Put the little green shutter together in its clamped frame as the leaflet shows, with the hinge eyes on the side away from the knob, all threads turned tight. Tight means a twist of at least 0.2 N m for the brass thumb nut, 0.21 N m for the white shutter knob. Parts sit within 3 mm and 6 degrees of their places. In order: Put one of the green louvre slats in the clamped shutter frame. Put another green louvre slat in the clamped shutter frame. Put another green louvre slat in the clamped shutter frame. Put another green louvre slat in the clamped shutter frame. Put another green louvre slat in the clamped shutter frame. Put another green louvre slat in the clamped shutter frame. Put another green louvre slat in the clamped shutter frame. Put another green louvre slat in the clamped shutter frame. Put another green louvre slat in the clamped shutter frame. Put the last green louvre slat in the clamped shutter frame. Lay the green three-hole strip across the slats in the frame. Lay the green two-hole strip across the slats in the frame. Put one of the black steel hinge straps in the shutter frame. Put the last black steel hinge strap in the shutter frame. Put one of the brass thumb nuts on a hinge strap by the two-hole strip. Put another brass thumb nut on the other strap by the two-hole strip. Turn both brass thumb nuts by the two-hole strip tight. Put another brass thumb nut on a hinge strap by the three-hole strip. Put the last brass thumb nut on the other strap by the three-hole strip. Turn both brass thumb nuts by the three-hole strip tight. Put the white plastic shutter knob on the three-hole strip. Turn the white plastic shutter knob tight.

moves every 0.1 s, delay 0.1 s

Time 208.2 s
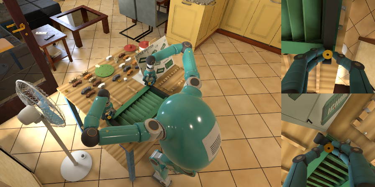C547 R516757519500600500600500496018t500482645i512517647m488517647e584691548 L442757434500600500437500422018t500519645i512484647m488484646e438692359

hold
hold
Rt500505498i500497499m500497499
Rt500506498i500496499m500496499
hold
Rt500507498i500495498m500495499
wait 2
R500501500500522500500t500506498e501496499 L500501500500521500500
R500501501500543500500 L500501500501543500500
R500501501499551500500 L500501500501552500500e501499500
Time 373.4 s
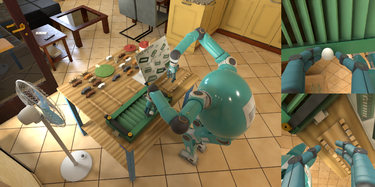C547 R560747521500600500476500597037t500472646i512526647m488526647e612675573 L517756444500600500571500570037t500527645i512474647m488474646e547692376

L499500500500446500500e501498501
L500500500500445500500
L500500500500445500500
L499500500499445500500e499497501
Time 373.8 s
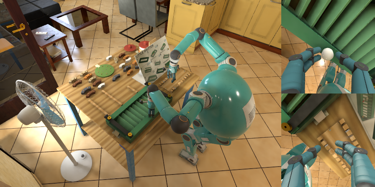C547 R560747521501600500476500597037t500472646i512526647m488526647e612676573 L517756444500600500497500600037t500528645i512474647m488474646e548691376

L499500500499445500500
L499500500500445501500
L500500499500445501500e502498501
L500500499500446500500
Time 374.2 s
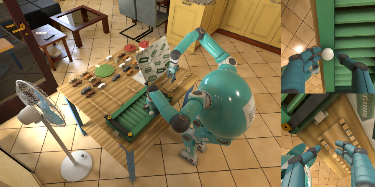C547 R560747521500600500476500597037t500472646i512526647m488526647e612676573 L516756444500600500425500566037t500528645i512474647m488474646e548689377

L500500499500446500500
L500500499499445500500e501497501
L500500500499445500500
L500500500500445500500
